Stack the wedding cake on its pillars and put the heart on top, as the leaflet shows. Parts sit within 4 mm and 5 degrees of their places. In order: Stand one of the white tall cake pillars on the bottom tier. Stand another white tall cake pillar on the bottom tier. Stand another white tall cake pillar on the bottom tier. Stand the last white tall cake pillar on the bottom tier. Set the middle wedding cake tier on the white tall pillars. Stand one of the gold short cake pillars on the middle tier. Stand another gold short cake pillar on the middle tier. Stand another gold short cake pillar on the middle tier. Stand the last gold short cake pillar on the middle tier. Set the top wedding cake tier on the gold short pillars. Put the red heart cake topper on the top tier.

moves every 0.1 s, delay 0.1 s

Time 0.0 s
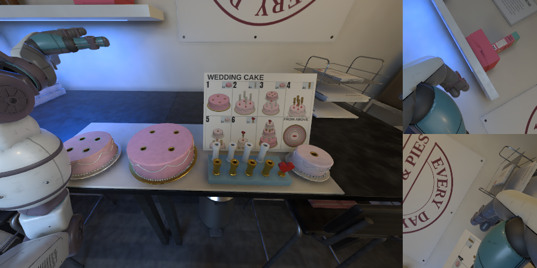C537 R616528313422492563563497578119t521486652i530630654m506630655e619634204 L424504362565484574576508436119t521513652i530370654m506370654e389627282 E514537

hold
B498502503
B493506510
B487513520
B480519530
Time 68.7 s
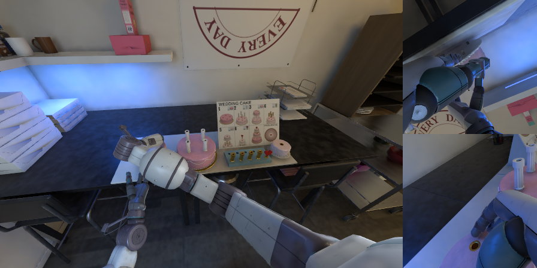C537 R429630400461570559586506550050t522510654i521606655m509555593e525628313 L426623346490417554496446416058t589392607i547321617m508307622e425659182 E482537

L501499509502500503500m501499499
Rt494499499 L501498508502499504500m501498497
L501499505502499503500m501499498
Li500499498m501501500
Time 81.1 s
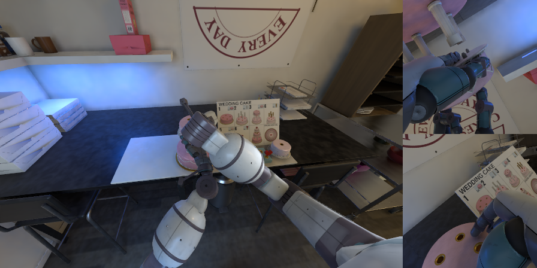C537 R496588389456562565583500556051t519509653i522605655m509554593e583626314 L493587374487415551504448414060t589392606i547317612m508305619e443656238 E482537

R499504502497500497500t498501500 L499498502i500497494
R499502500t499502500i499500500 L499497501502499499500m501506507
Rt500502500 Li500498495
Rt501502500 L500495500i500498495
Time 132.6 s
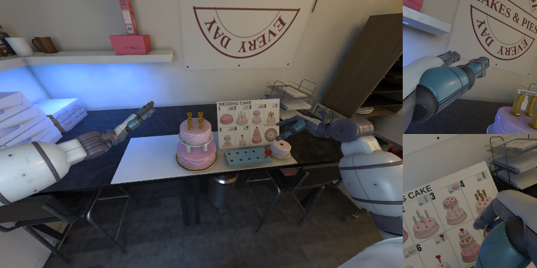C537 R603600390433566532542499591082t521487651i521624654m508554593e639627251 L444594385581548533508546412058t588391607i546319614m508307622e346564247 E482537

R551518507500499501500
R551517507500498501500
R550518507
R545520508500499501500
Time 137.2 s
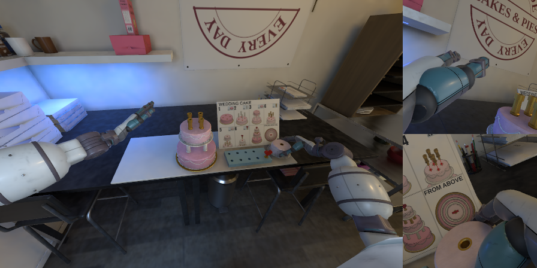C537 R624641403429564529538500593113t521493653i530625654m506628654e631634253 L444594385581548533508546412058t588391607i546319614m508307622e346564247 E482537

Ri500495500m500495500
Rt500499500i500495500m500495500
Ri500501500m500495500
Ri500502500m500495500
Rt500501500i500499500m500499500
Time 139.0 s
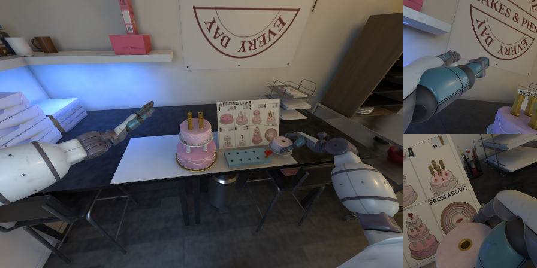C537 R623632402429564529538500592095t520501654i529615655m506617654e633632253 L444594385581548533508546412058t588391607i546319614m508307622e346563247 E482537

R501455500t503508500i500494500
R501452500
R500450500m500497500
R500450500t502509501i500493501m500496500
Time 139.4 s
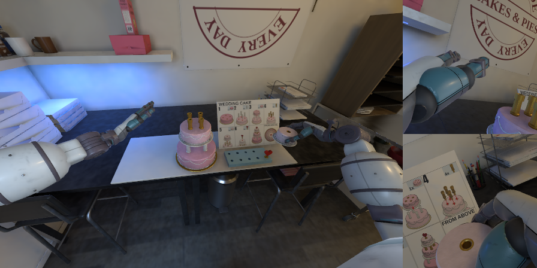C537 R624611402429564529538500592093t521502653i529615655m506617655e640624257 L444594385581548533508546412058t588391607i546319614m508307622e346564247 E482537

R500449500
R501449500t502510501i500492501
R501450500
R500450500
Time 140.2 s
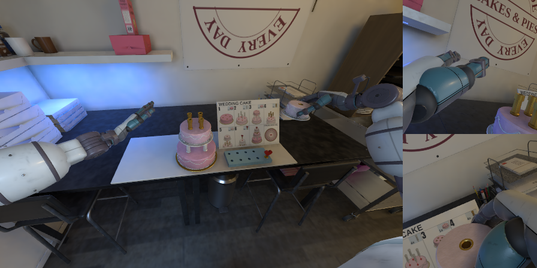C537 R619571402429564529538500593090t521504654i529613655m506615655e650605269 L444594385581548533508546412058t588391607i546319614m508307622e346564247 E482537

R457483498
R452493497500501500500
R451496497
R451498497
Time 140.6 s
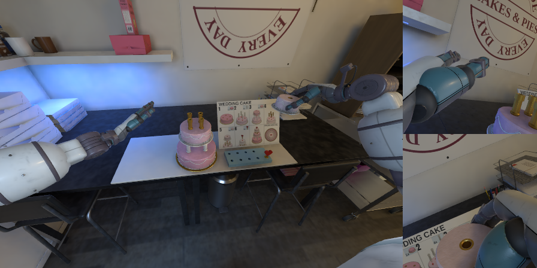C537 R603566401430565530539500592089t521505654i529613655m506614655e651604271 L444594385581548533508546412058t588391607i546319614m508307622e346563247 E482537

R451498497
R451498497
R451498497
R451497497
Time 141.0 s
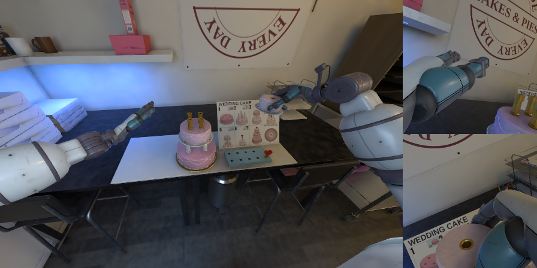C537 R582566400430565530539500592088t521505654i529612655m506614655e650602275 L444594385581548533508546412058t588391607i546319614m508307622e346563247 E482537

R451498497500501500500
R451498497t501507500m499498500
R451498497
R451498497
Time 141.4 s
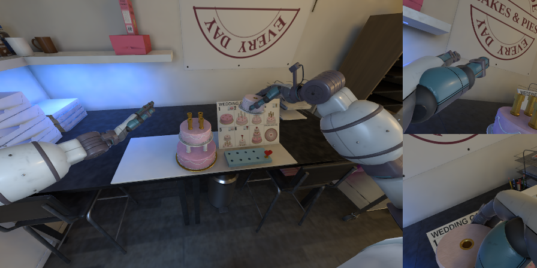C537 R561566399430565530540500592087t521506654i529612655m506614655e648599283 L444594385581548533508546412058t588391607i546319614m508307622e346563247 E482537

R451498497i501493500m500497500
R450497497501500500500
R450497497
R450498497t501509500i500494500
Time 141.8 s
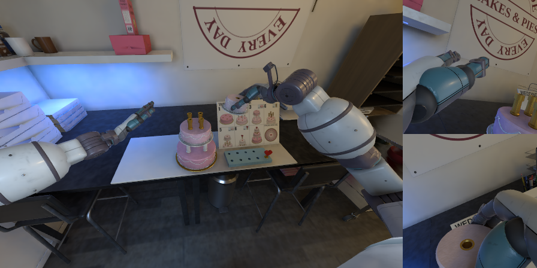C537 R540565398430565531540500592086t521506654i530611655m505613655e641598295 L444594385581549533508546412058t588391607i546319614m508307622e346563247 E482537

R451498497500500501500
R452499497
R454500496500500500500
R457501497t502509500i500493500m500497500e466507524
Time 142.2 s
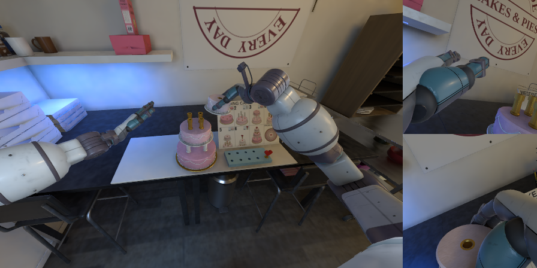C537 R519565397430564531541500591085t521507654i530611655m505612655e626603308 L444594385581548533508546411058t588391607i546319614m508307622e346563247 E482537

R459502497e467506521
R460503497e467507519
R461504497e467507517
R467503498e471506514
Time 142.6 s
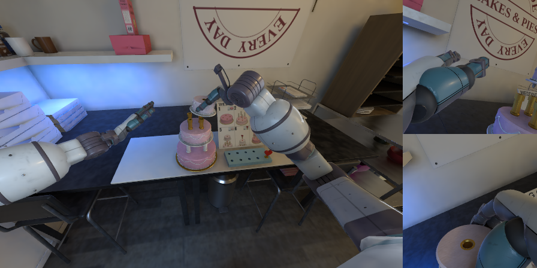C537 R500567396430564531541500591084t521507653i529610655m505612655e608607319 L444594385581548533508546411058t588391607i546319614m508307622e346563247 E482537

R474502498e477504510
R486500498e488502505
Rt501510500i500492500m500496499
hold
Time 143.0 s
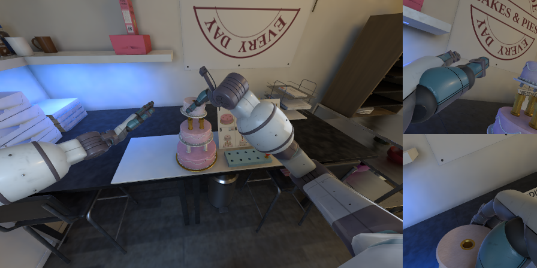C537 R493568396430564531541500591083t521507653i529610655m505611655e602608322 L444594385581548533508546412058t588391607i546319614m508307622e346563247 E482537

hold
R501501502499500497500
R502503503497501494500
R502503503496501492500
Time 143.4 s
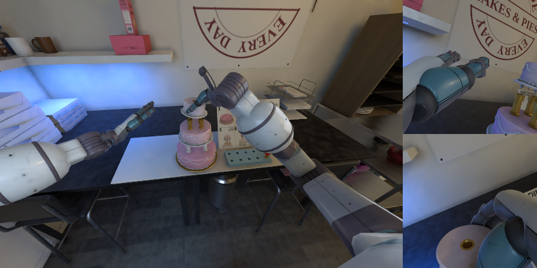C537 R493569396433568530541500591082t521508653i529609654m505610654e601606323 L444594385581548533508546412058t588391607i546319614m508307622e346564247 E482537

R502503503497500493500
R502501502498500496500
hold
hold
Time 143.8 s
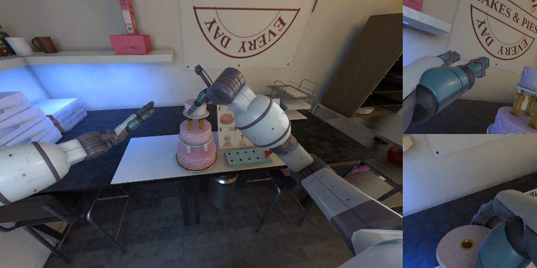C537 R494570397437573528542501591081t521508653i529609654m505610654e600604325 L444594385581548533508546412058t588391607i546319614m508307622e346564247 E482537

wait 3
R500501500
R499503500499500501500
R499504500
R500504500500500501500t502507500i500495500m500498500
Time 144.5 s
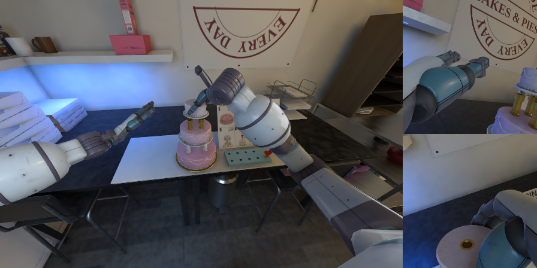C537 R494571397437572527542502591081t521508653i529609654m505610654e600605325 L444594385581548533508546412058t588391607i546319614m508307622e346564247 E482537

R500503500t501502500i500498500m500499500
R500503500t499500500i500501500m500501500
R500503500t499499500
Rt499501500
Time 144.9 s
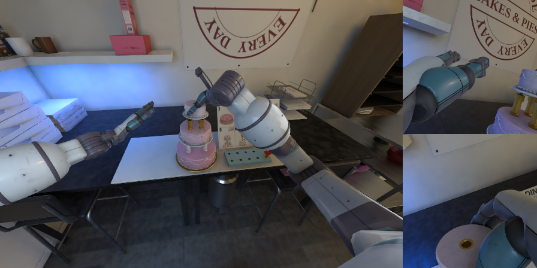C537 R494572397436572528542502591083t522507653i529609654m506610654e600606325 L444594385581548533508546412058t588391607i546319614m508307622e346564247 E482537

R500501500t499501500
R500501500t500499500i500502500m500502500
Rt500495500i500506500m500506500
R500502500t500498500i500503500m500503500
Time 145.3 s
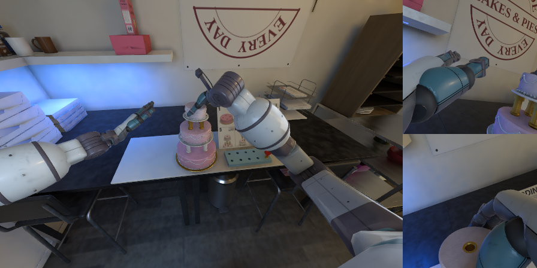C537 R494573397436572528542502591087t521505653i529612654m505613654e601606324 L444594385581548533508546412058t588391607i546319614m508307622e346564247 E482537

R500502500t500495500i500504500m500504500
R500502500t500498500i500501500m500501500
Rt500494500i500504500m500504500
R500501500t500498500i500501500m500501500
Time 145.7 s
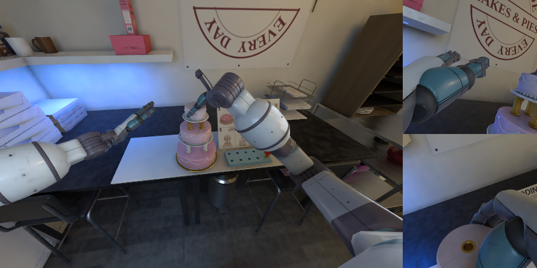C537 R494574397436572528542502591097t521500653i530616654m505617654e601606324 L444594385581548533508546412058t588391607i546319614m508307622e346564247 E482537

R500501500t500495500i500504500m500504500
Rt501494500i500507500m500507500
Rt501493500i500504501m500508501
Ri500503500
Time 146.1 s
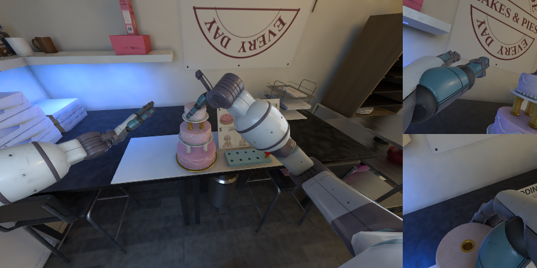C537 R494574397436572528542502591107t521494653i530621655m505622654e601606324 L444594385581548533508546412058t588391607i546319614m508307622e346564247 E482537

Ri500503500m501502500
hold
hold
hold
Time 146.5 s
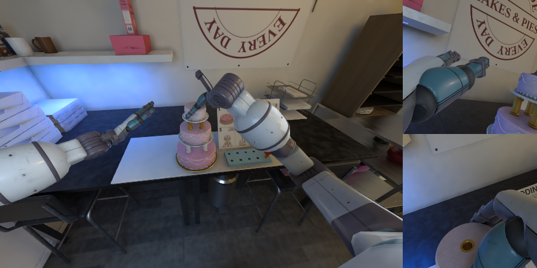C537 R494574397436572528542502591117t522489653i530627654m506627654e601606324 L444594385581548533508546412058t588391607i546319614m508307622e346564247 E482537

Ri500499500
hold
Ri500499500 L499500500
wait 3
R506493497t500497499i500503499m500502500
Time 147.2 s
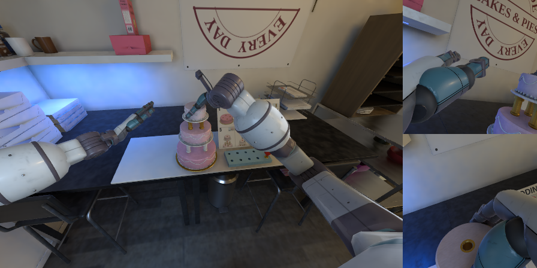C537 R494574397436572528542502591117t522489653i530626654m506627654e601606324 L444594385581548533508546412058t588391607i546319614m508307622e346563247 E482537

R514485494t500496499i500504499m500503500 L500498500
R521479492e516487500 L501489498497499499500
R526478492 L503478495495498498500
R531482493 L504466493493497498500
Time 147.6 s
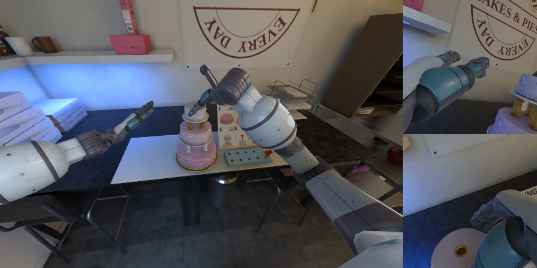C537 R499569395436572528542502591119t521486652i530630653m506629655e605604323 L444593385581548532509544411058t588391607i546319614m508307622e346562247 E482537

R534489495t500501500 L503460492491497498500
R538494497 L503457493490497498500
R542498498 L504457493490497497500
R546500498e541491473 L504460493490498498500
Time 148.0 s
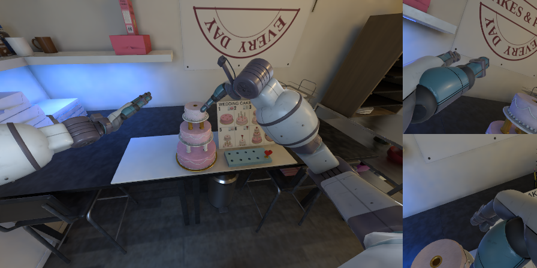C537 R515563393436572528542502591119t522486652i530630653m506630655e620600316 L445575381582549530516531406058t588391607i546319614m508307622e344538245 E482537

R548501498e543490469 L504466494492499499500
R547500498e539490468 L503474495494499499500
R537500499e530492474 L501487497
R524500499
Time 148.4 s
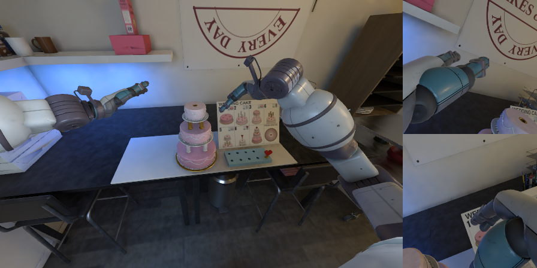C537 R534563392436572528541502591119t521486652i530630653m506630654e636596304 L446562379583549527519521404058t588391607i546319614m508307622e345520245 E482537

R510501500
R502500501
hold
hold
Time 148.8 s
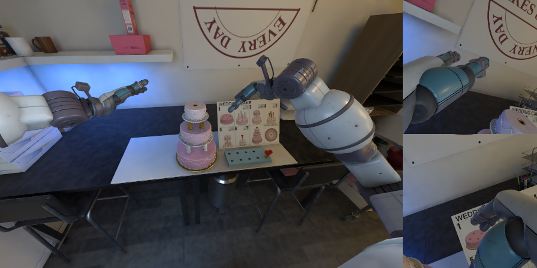C537 R539563391436572528541502591119t522486652i530630653m506630654e639595301 L446562379583550527518521404058t588391607i546319614m508307622e346519244 E482537

hold
hold
hold
Re499500500 L500501500e499504500
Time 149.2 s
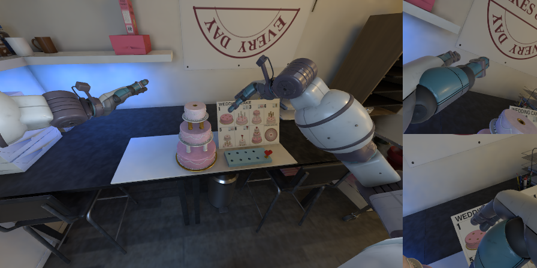C537 R539563391437572528541502591119t522486652i530630653m506630654e638595301 L446562379583550526518521404058t588391607i546319614m508307622e346519245 E482537

hold
hold
hold
hold
Rm500497500
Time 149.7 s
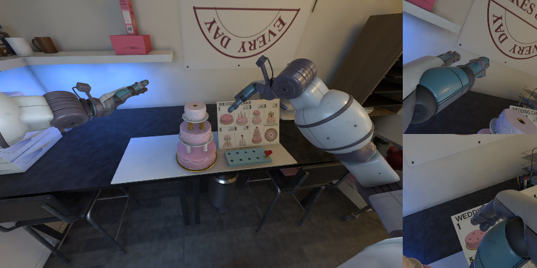C537 R539563392437572528541502591119t522486652i530630653m506630654e638595301 L447562379583550526518521404058t588391607i546319614m508307622e346520245 E482537

Ri497500500m499477497
Ri494500499m500442479
Ri493499499m502432449
Rm503452445
Rm502481461
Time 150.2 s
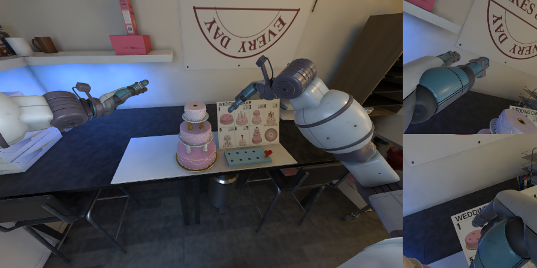C537 R539563392437572528541502591093t522486652i524626654m506573633e638595301 L447562379583550526518521404058t588391607i546319614m508307622e346520245 E482537

Ri499505498
Rm500499495
hold
hold
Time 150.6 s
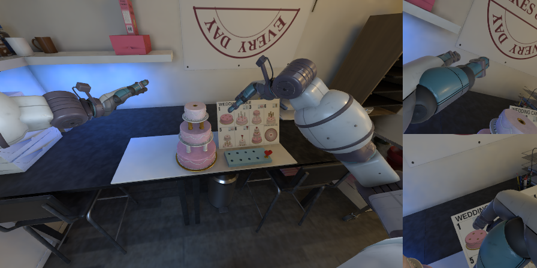C537 R539563392437572528541502591082t522487652i522625654m508554594e638595301 L447562379583550526518521404058t588391607i546319614m508307622e346520245 E482537

R509507500500499501500t500505501i499497500
R519514499500497501500t500509501i499494500e514507477
R528522498500495501500t500512501i500491500e505527470
R534526498500494501500t500512501i500494499e495542466
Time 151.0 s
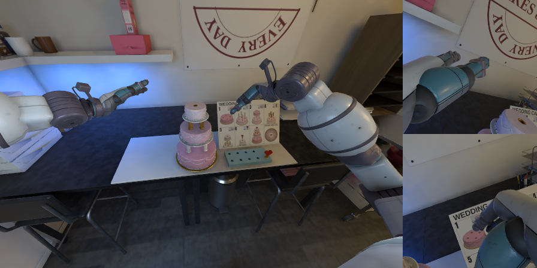C537 R544567391435572526539502592071t521494653i521616656m508554593e642600293 L447562379583550526518521404058t588391607i546319614m508307622e346520244 E482537

R539532499500494501500t500511500e498538460
R541534499501493501500t500511500i500496499e505527457
R542534498501493501500t500511500i500493499e506522458 L500501500
R543533497500493501500t500511500i500491500e504519462
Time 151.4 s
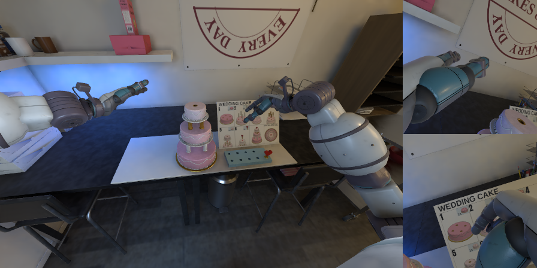C537 R558578390432571520530502595057t521506653i522611655m508554593e641611280 L447562379583550527518521404058t588391607i546319614m508307622e346520245 E482537

R543533498500493501500t500511500i500490500
R542535498500493501500t500510500i500489500
R542534498501493501500t500509500i500489500
R542534498501493500500t500509500i501489500
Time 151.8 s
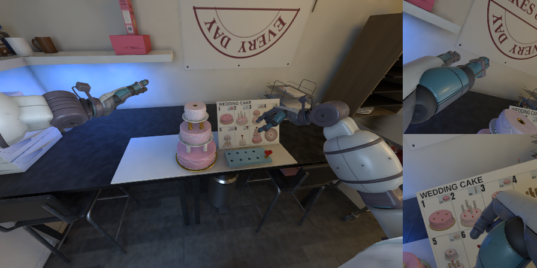C537 R578594389429569512519501598036t521520653i522597655m508554593e642620262 L447562379583550527518521404058t588391607i546319614m508307622e346520245 E482537

R542534498500493500500t500498500i500499500
R541534498500492501500t500502499i500495499m500500498
R540535498500493501500t500499500i500497500m501500500
R537536499500493501500t500504500i500495500
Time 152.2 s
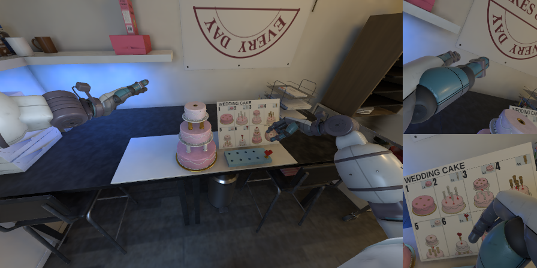C537 R594606388428569506509500600030t521523653i522592655m508554593e642622257 L447562379583550527518521404058t588391607i546319614m508307622e346520245 E482537

R526536499500495500500t500504500m500500501
R514535499500497500500t500504500
R503532499500498500500i500497500
R498526500t500499500i500499500
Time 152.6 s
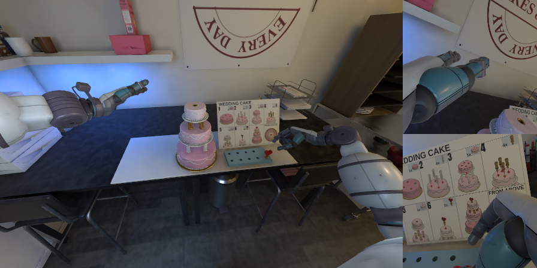C537 R605622387427568501501500600023t521527653i522587655m509554593e640625253 L447562379583550526518521404058t588391607i546319614m508307622e346520245 E482537

R497516500t500499500
Rt500501500i500501500
hold
hold
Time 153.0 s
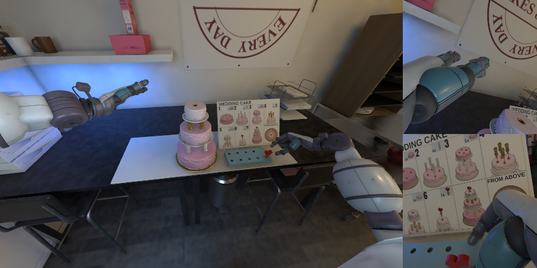C537 R605629387427568500500500600022t521528653i522587655m508554593e638627252 L447562379583550526518521404058t588391607i546319614m508307622e346520245 E482537

R494505500
R488510500
R486512501
R487510501
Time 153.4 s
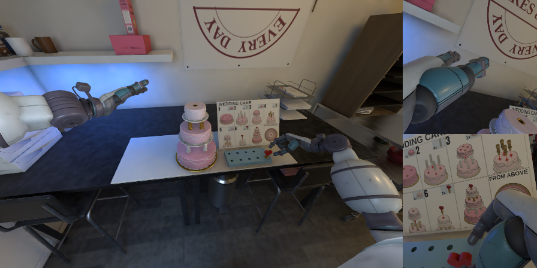C537 R602632387427568500500500600022t522529653i523587655m508554593e636629252 L447562379583550526518521404058t588391607i546319614m508307622e346520245 E482537

R488508500
R491505500
R495502500
hold
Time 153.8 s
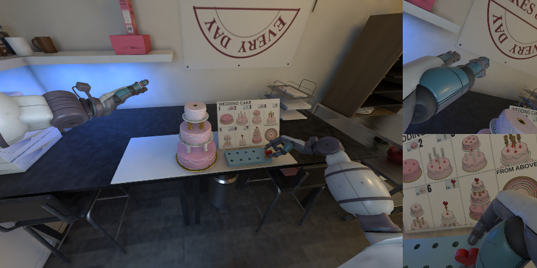C537 R597635387427568500500500600022t522529653i523587655m508554593e635630252 L447562379583550526518521404058t588391607i546319614m508307622e346520245 E482537

hold
Rt500501500i500498500
Rt500505500i501495500
hold
Rt500504500i501495500
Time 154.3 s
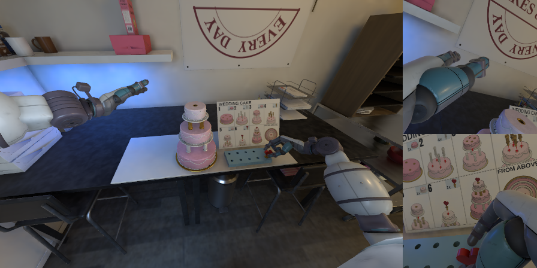C537 R597635387427568500500500600016t522532653i523583655m508554593e635630252 L447562379583550526518521404058t588391607i546319614m508307622e346520245 E482537

Rt500504500i500495500
Ri500495500
Rt500504500i500495500
Rt499504500i500495500
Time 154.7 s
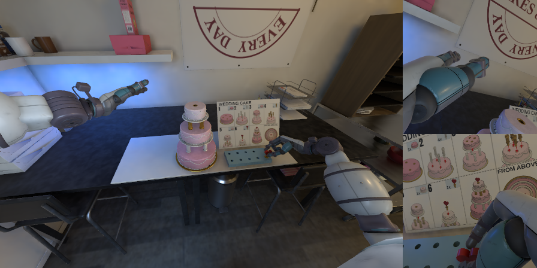C537 R597635387427568500500500600010t522536653i524577655m508554593e635630252 L447562379583550526518521404058t588391607i546319614m508307622e346520245 E482537

Rt499504500i500495500
Rt500504500i501495500
Rt500504500i501495500
Rt500504500i501495500
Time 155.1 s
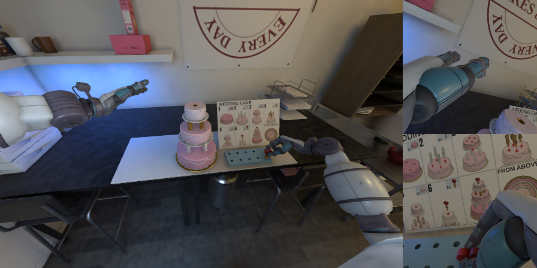C537 R597635387427568500500500600002t521541653i524572655m508554593e635630252 L447562379583550526518521404058t588391607i546319614m508307622e346520245 E482537

Rt500502500i500495500
Rt500504498i500495498m500500499
Rt501510497i501491496m500500496
Rt501515495i502487494
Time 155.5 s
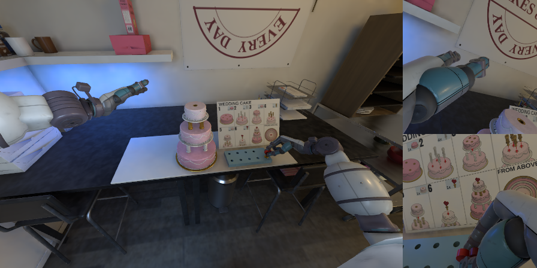C537 R597635387427568500500500600000t521541653i524569655m508554592e635630252 L447562379583550526518521404058t588391607i546319614m508307622e346520245 E482537

Rt502514496i502488495m500500496
Rm500500496
Rm500500496
Rm500500496
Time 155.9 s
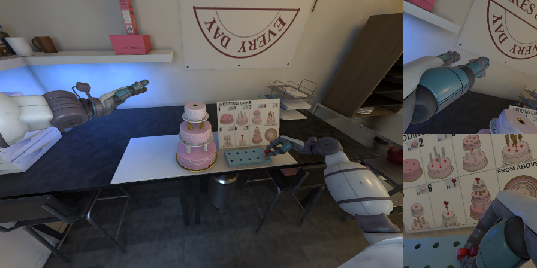C537 R597635387427568500500500600000t521542653i525569654m508554587e635630252 L447562379583550526518521404058t588391607i546319614m508307622e346520245 E482537

hold
R500498500m500500496
R500490500
R500481500m500500496e502496504
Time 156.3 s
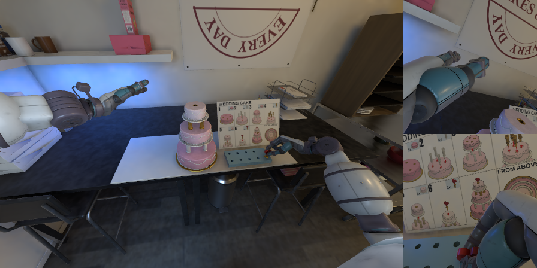C537 R597634387427568500500500600000t521542653i525569654m509554583e635630252 L447562379583550526518521404058t588391607i546319614m508307622e346520245 E482537

R499473500
R496468501m500501498
R487464502
R476460503
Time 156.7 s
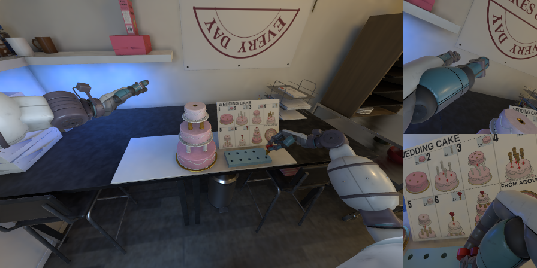C537 R596623388427568500500500600000t521542653i525569654m509555579e637628254 L447562379583550526518521404058t588391607i546319614m508307622e346520245 E482537

R468460503
R464461504
R463463504
R463463504
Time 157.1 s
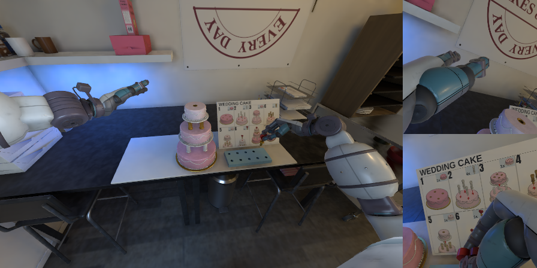C537 R580604389427568500500500600000t521542653i525569654m509555579e640622263 L447562379583550526518521404058t588391607i546319614m508307622e346520245 E482537

R464463503
R463462503
R463462504
R463462504
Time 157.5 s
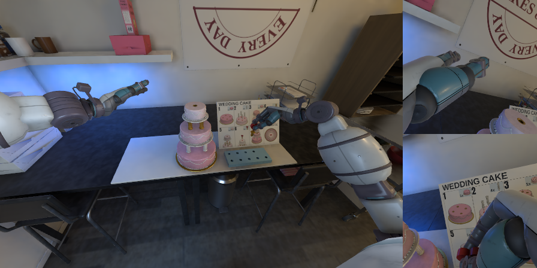C537 R566590390427568500500500600000t521542653i525569654m509555579e641617272 L447562379583550526518521404058t588391607i546319614m508307622e346520245 E482537

R463462504
R463463504e495482535
R463462504501500500500e492482536
R463463504e489481537
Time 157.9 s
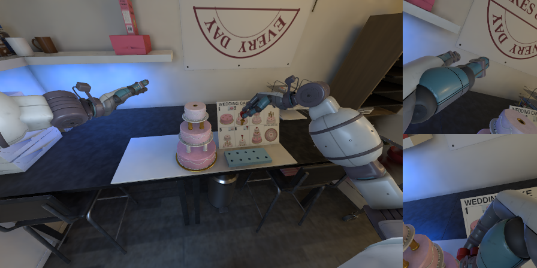C537 R550574392427568500500501600000t521542653i525569654m509555579e640608286 L447562379583550526518521404058t588391607i546319614m508307622e346520245 E482537

R463461504e486479537
R463463503500500500500e482481538
R463462503
R461465503
